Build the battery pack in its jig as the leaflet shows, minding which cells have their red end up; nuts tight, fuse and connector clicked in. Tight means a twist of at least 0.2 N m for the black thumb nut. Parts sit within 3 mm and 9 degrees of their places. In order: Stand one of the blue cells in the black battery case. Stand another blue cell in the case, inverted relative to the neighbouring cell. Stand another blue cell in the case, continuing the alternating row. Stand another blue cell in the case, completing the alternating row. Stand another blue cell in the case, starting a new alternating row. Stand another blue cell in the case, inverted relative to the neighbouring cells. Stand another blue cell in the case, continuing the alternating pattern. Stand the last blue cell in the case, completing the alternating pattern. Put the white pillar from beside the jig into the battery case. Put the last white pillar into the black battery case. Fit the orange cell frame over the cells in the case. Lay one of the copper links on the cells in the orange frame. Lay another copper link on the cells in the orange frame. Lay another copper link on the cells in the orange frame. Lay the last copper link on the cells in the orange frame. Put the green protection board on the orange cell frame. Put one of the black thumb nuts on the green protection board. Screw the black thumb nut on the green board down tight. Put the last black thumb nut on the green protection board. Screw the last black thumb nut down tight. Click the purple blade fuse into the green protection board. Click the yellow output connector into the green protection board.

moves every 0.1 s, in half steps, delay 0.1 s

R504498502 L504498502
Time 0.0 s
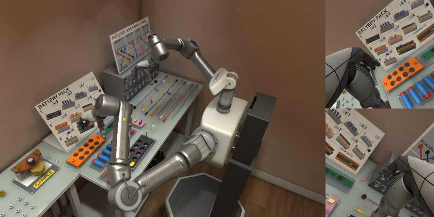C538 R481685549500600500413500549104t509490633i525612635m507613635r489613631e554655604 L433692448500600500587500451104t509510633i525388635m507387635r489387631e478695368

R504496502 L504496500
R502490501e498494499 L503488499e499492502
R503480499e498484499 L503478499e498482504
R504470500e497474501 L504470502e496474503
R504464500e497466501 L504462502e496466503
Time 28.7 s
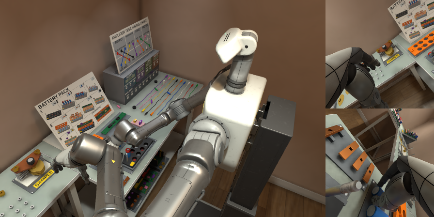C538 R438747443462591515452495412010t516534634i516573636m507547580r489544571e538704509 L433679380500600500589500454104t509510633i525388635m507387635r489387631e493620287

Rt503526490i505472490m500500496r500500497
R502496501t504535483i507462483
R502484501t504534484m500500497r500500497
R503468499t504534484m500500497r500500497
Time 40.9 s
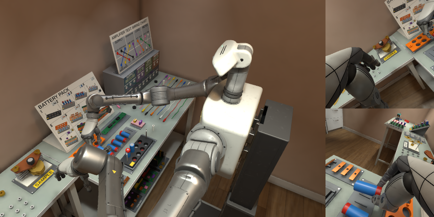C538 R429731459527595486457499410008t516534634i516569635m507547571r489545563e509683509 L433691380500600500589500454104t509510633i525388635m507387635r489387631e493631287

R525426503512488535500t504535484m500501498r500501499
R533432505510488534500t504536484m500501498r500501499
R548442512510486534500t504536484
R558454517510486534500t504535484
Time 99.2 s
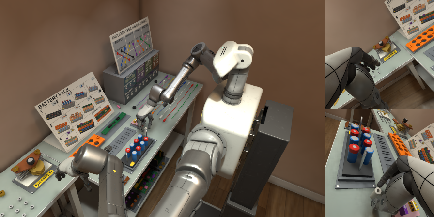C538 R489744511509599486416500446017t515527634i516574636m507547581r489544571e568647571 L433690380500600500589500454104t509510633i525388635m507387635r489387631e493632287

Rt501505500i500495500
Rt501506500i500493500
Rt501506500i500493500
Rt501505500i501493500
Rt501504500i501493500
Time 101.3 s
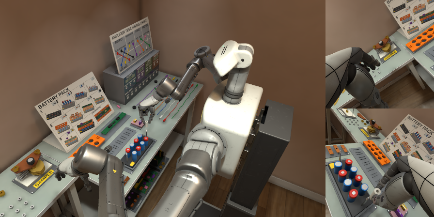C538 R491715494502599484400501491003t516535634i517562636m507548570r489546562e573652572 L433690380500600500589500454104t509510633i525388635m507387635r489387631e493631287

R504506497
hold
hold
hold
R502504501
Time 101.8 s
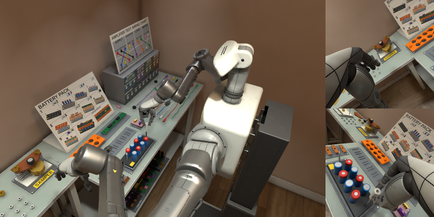C538 R491717492501599483400500496003t516535634i517562636m507548569r489546561e572656571 L433690380500600500589500454104t509510633i525388635m507387635r489387631e493631287

R502508501499500502500
R502510501
R502512501
R503522499
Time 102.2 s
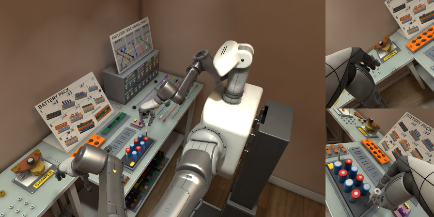C538 R491719492500599483400499496003t516535634i517562636m507548569r489546561e572658571 L433690380500600500589500454104t509510633i525388635m507387635r489387631e493631287

R503532499
R502542501
R504548502
R504550502
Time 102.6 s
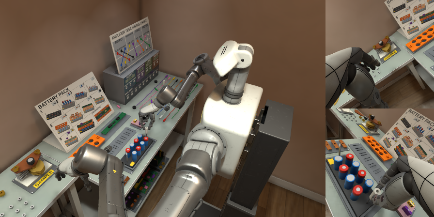C538 R491727492500599483400499496003t516535634i517562636m507548569r489546561e573663570 L433690380500600500589500454104t509510633i525388635m507387635r489387631e493631287

R503550499e502532492
R503542499
R502530501
R503516499
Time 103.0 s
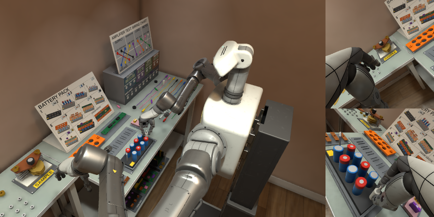C538 R491737492500599483400499496003t516535634i517562636m507548569r489546561e574670568 L433690380500600500589500454104t509510633i525388635m507387635r489387631e493631287

hold
hold
hold
Rt500504499i500496499
R502496501t500501500i500499500
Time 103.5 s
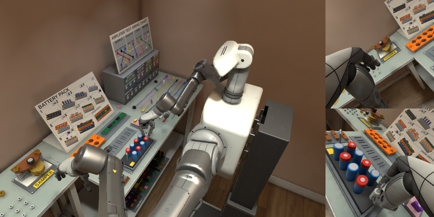C538 R491738492500599483400499496004t516535634i517562636m507548569r489546561e574671568 L433690380500600500589500454104t509510633i525388635m507387635r489387631e493631287

Rt500499500i500501500
R502492501
R502480501t500499500i500501500
R502462501t500499500i500501500
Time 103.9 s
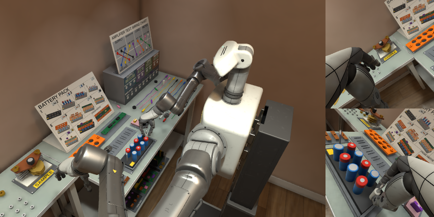C538 R491737492500599483400499496006t516534635i517564636m507548569r489546561e574671568 L433690380500600500589500454104t509510633i525388635m507387635r489387631e493631287

R503442499t499495499i499505499m500500501
R504428506501500498500t499493499i499509499m500500502r500499505
R509436540506504492500t499494500i499509500m500499508r500499506
R515458579512508484500i500505500m500499507r500499506e515408519
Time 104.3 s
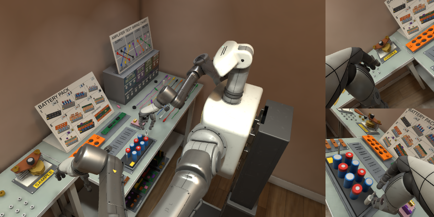C538 R491725494501599483400500496015t515528634i516571635m507548571r489545564e573663570 L433690380500600500589500454104t509510633i525388635m507387635r489387631e493631287

R517480602513510482500t500500501m500501504r500499505e528412516
R519494612511510481500t500501500m500500502e539426512
R520502614511510483500m500500502e539440508
R519506612508512484500m500500502r500500501
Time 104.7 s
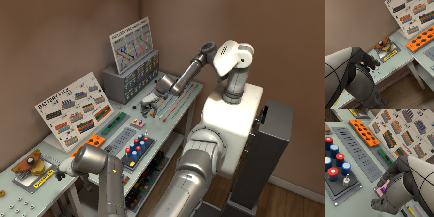C538 R495721516513599492401513504017t515527634i517574636m507547577r489544570e580646573 L433690380500600500589500454104t509510633i525388635m507387635r489387631e493631287

R519508612505512485500m500500502
R518506613504512487500
R520508614503514488500
R521508612503516490500
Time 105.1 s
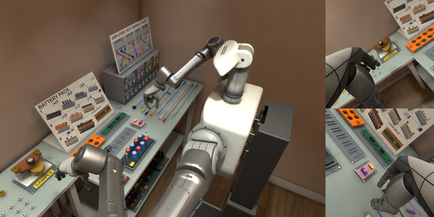C538 R499723540523597493404523513017t515527634i517574636m507547579r489544571e588637574 L433690380500600500589500454104t509510633i525388635m507387635r489387631e493631287

R521508612501516494500
R523506613500516496500e517480497
R523508613499516497500
R521506612498516499500
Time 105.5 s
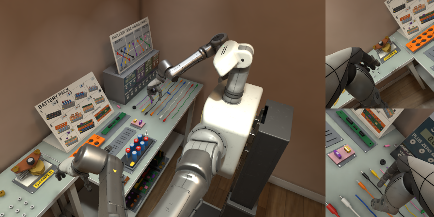C538 R503725561526596490407528523017t515527634i517574636m507547580r489544571e594632573 L433690380500600500589500454104t509510633i525388635m507387635r489387631e493631287

R523508613497516501500
R523506613498518504500
R525508614499518506500
R525508614501518507500
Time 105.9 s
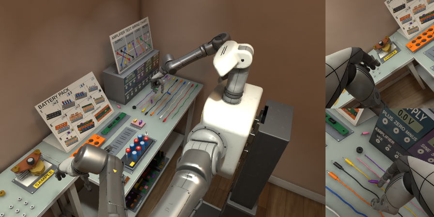C538 R507727585524596484410528533017t515527634i517574636m507547580r489544571e597631573 L433690380500600500589500454104t509510633i525388635m507387635r489387631e493631287

R524506612500518509500e493506501
R524506612501518512500
R524506612502518514500
R526508611504520515500
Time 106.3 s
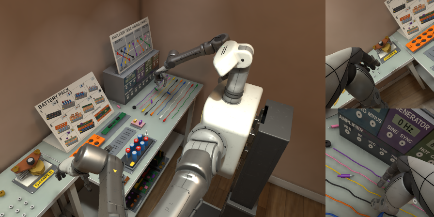C538 R512729612514597480414522546017t515527634i517574636m507547580r489544571e596633573 L433690380500600500589500454104t509510633i525388635m507387635r489387631e493631287

R525508612506520516500
R524510610506520516500
R523516609507520517500
R521522604509520518500
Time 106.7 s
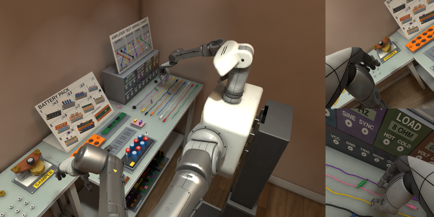C538 R517731636500598481420511559017t515527634i517574636m507547580r489544571e594641574 L433690380500600500589500454104t509510633i525388635m507387635r489387631e493631287

R517526575509516513500
R510528543506512510500
R503516517
R501506503504502502500
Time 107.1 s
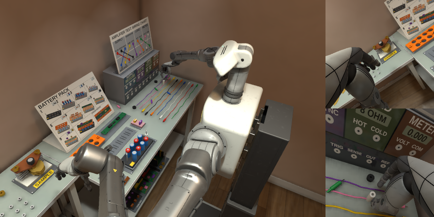C538 R519736650489598486425502567017t515527634i517574636m507547580r489544571e588652573 L433690380500600500589500454104t509510633i525388635m507387635r489387631e493631287

hold
hold
hold
hold
R500496496
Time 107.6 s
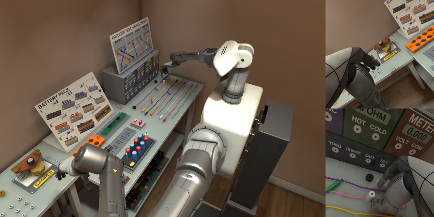C538 R519737651488599487426500567017t515527634i517574636m507547580r489544571e587653573 L433690380500600500589500454104t509510633i525388635m507387635r489387631e493631287

hold
R500496496
hold
hold
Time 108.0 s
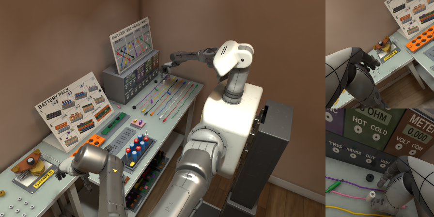C538 R519737650489599487426500567017t515527634i517574636m507547580r489544571e588653573 L433690380500600500589500454104t509510633i525388635m507387635r489387631e493631287

hold
R499506497e485504499
R497516496
R498524495
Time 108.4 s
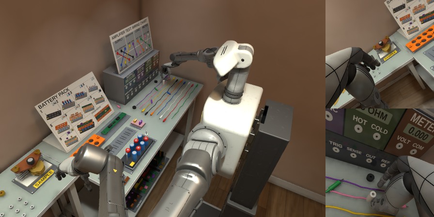C538 R518738650488599487426500567017t515527634i517574636m507547580r489544571e587653573 L433690380500600500589500454104t509510633i525388635m507387635r489387631e493631287

R498526495
R500522496
R498516495
R502508496
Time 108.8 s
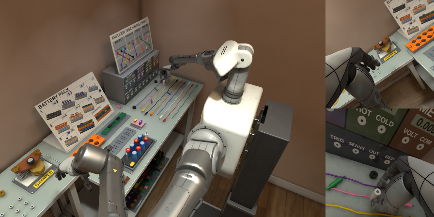C538 R518744650488598487426500567017t515527634i517574636m507547580r489544571e584657572 L433690380500600500589500454104t509510633i525388635m507387635r489387631e493631287

hold
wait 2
Rt500502500i499498500
Rt501505500i500495500
Ri500494500
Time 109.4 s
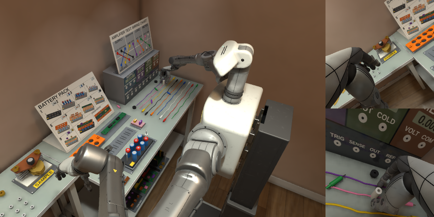C538 R518745650489599487426500567017t515527634i516574636m507547580r489544571e584658572 L433690380500600500589500454104t509510633i525388635m507387635r489387631e493631287

Rt501504500i501494500
Rt501504500i501494500
Ri501494500
Rt500504500i500494500
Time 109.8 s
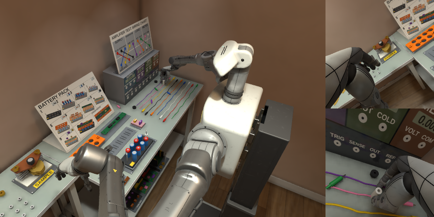C538 R518745650489599487426500567007t516533634i517566636m507547580r489544571e584658572 L433690380500600500589500454104t509510633i525388635m507387635r489387631e493631287

Rt500501500i500498499
Rt501506498i501494497m500500499r500500499
Rt500507497i501493497m500500496r500500497
R501494498t501508498
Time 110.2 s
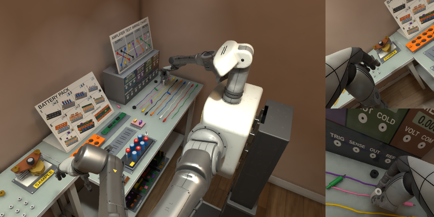C538 R518744650489599487426500567004t516534634i517563635m507547580r489544571e584658572 L433690380500600500589500454104t509510633i525388635m507387635r489387631e493631287

R501482498t501507498m500500497r500500497
R500466491498498499500t500507498m500500497r500500497
R491454460489490495500t500507498m500500497r500500497
R479450425481484489500
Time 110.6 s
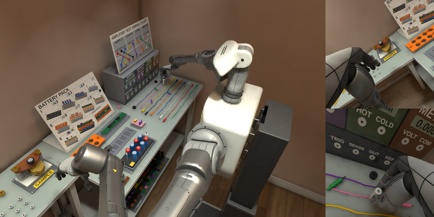C538 R518742650489599487426500567004t516535634i517563635m507547576r489544567e586655573 L433690380500600500589500454104t509510633i525388635m507387635r489387631e493631287

R474458403477480484500t500507498i501493498m500500497r500501497e506452505
R472472393477478484500e496456503
R469480389479480483500e495466502
R468484387480480481500t500507498m500501498r500501499e488474501
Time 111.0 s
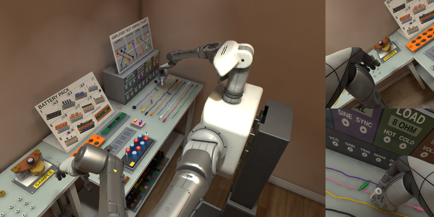C538 R513734631501596472418517555004t516535634i517563635m507547571r489545563e589645574 L433690380500600500589500454104t509510633i525388635m507387635r489387631e493631287

R470486388483480481500t500507498
R468484387486480482500t500507498
R469486385489482481500t500507498
R469486385491482482500t500507498
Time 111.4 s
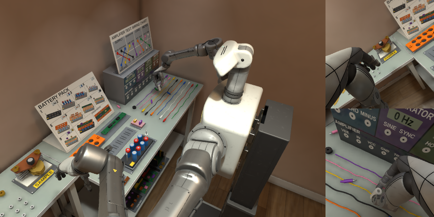C538 R507731607518591463415534541004t516535634i517563635m507548570r489546562e588639574 L433690380500600500589500454104t509510633i525388635m507387635r489387631e493631287

R469486385494482484500t500507498e470484499
R471486386498482486500t500507498e468482498
R471486386500484487500t500507498e466486497
R471486386502486487500t500507498e462494497
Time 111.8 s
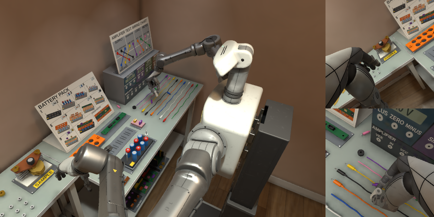C538 R502728586532587462415544530004t516535634i517563635m507548570r489546562e583635574 L433690380500600500589500454104t509510633i525388635m507387635r489387631e493631287

R471486386503486488500t500507498e458494495
R473486387506486492500t500507498e456494494
R473486387507488495500t500507498e453494492
R475486386508488497500t499507498
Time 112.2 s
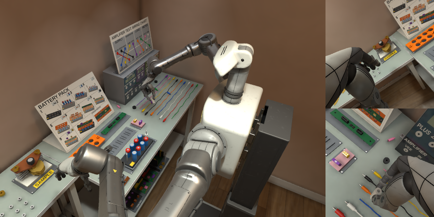C538 R495725559544585470417551522004t516535634i517563635m507548570r489546562e576633573 L433690380500600500589500454104t509510633i525388635m507387635r489387631e493631287

R474486385509488500500t499507498
R475486386509490500500t499507498
R475486386509492504500t499507498
R475486388510494507500t499507498
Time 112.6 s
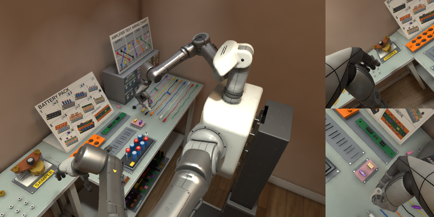C538 R489723535547586480416551518004t516535634i517563635m507548570r489546562e565633571 L433690380500600500589500454104t509510633i525388635m507387635r489387631e493631287

R477484387509494509500t499507498e436506480
R479484388507494512500t499507498e433508474 Le496502505
R479486388506496514500t499507498e432512471
R479488388506498516500t499507498
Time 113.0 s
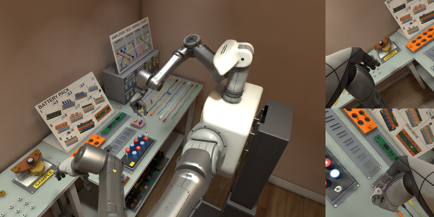C538 R484720515543589488413545518004t516535634i517563635m507548570r489546562e552634566 L433690380500600500589500454104t509510633i525388635m507387635r489387631e493631287

R476484388504498520500t499507498
R478486389503498521500t499507498
R480486390500500522500t499507498
R480486390499502524500t499507498e430530448
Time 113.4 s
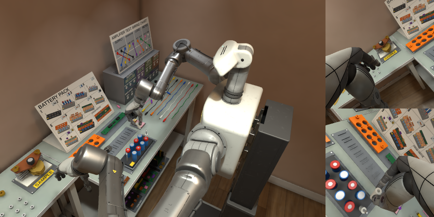C538 R478717491532595493407533518004t516535634i517563635m507548570r489546562e537640559 L433691380500600500589500454104t509510633i525388635m507387635r489387631e493631287

R482488391496502527500t499507498
R482490391493502528500t499507498
R482496391490504526500t499507498
R483504398488504525500t499507498e451560436
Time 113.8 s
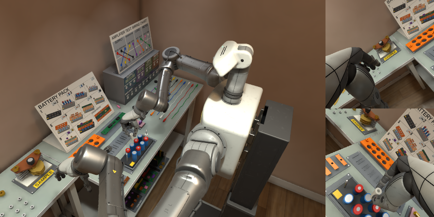C538 R472715464512599491403513519004t516535634i517563635m507548570r489546562e523648547 L433691380500600500589500454104t509510633i525388635m507387635r489387631e493632287

R488512429490504522500t499507498e471550455
R497518465493502514500t499507498
R503512490t499507498
R502504501t499507498
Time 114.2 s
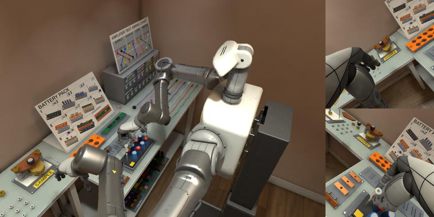C538 R468717448497599484402500521004t516535634i517563635m507548570r489546562e516658537 L433691380500600500589500454104t509510633i525388635m507387635r489387631e493631287

Rt499507498
Rt499507498
Rt499507498
R504498502t499507498
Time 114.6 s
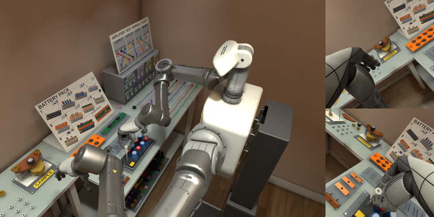C538 R468718448497599484402500521004t516535634i517563635m507548570r489546562e516659537 L433690380500600500589500454104t509510633i525388635m507387635r489387631e493631287

R505498503t498507498
R506498505t498507498
Rt498507498
Rt498507498
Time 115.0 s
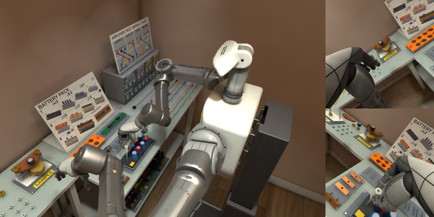C538 R468718448496599484402500521004t516535634i517563635m507548570r489546562e516659538 L433690380500600500589500454104t509510633i525388635m507387635r489387631e493631287

Rt498507498
Rt498507498
R504500502t498507498
R504504502t498507498
R504508502501500503500t498507498
R502510501t498507498
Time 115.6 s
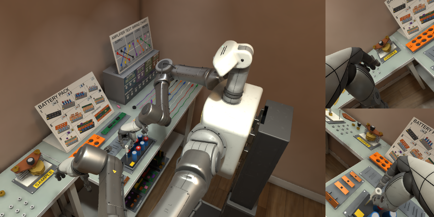C538 R469718449497599484402500521004t516535634i517563635m507548570r489546562e517659538 L433690380500600500589500454104t509510633i525388635m507387635r489387631e493631287

R503514499t498507498
R503522499t498507498
R504532502t498507498
R504542502t498507498e504524495
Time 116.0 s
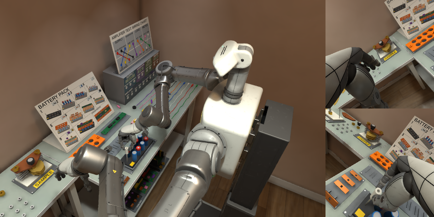C538 R469721448496599484402499521004t516535634i517563635m507548570r489546562e517662537 L433690380500600500589500454104t509510633i525388635m507387635r489387631e493631287

R504550502t498506498
R503552499t498505499i501494499
R504548500t498506498i501493498
R504540500t498506499i501494498
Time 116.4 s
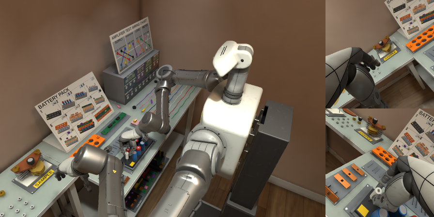C538 R468732449496599484402499521004t516535634i517563635m507548570r489546562e519669536 L433690380500600500589500454104t509510633i525388635m507387635r489387631e493632287

R504528502t498505499i501494498m500500501r500500501
R504514502t498505499i501493498
Rt498506498
Rt498504499i501495499m500500501
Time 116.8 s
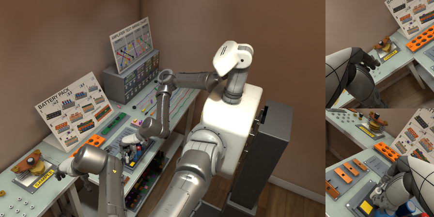C538 R469738449496599484402499521004t516535634i517563635m507548570r489546563e520674536 L433690380500600500589500454104t509510633i525388635m507387635r489387631e493632287

R503498499t498503499m500499502r500499501
Rt499502499i501496499m500500501e495492497
Rt500501500i500499500m500500499r500501500
R502496501t500501500i499500500r500501499
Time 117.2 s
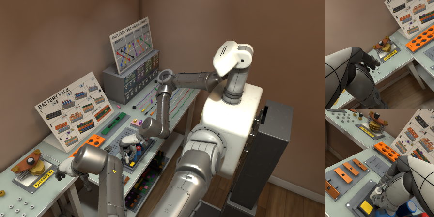C538 R469739449495599484402499521004t516535634i517564636m507547572r489545564e520673536 L433690380500600500589500454104t509510633i525388635m507387635r489387631e493631287

Rt500499500i499501500
R502492501
R504478502t500499500i500501500
R504460502t500497500i500503499
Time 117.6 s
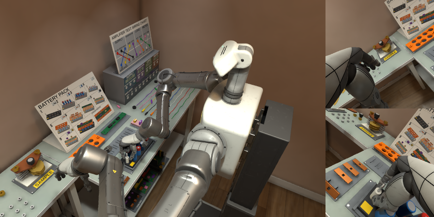C538 R469738449496599484402499521006t516534634i517565636m507548571r489546563e520673536 L433690380500600500589500454104t509510633i525388635m507387635r489387631e493631287

R502434501t499494500i500508499m500500502r500499503
R502414501t499495500m500498504r500499505e481438506
R503404499t500498500m500497505r500499505
R503408499i499501500m499498504r500499505
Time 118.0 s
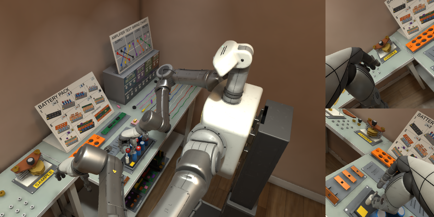C538 R469725449495599484402499521014t515529634i517572635m507547573r489545566e518665537 L433690380500600500589500454104t509510633i525388635m507387635r489387631e493631287

R502428501m499500502
R504450502m500500502e493462501
R504476502m500501502e496478500
R503490499
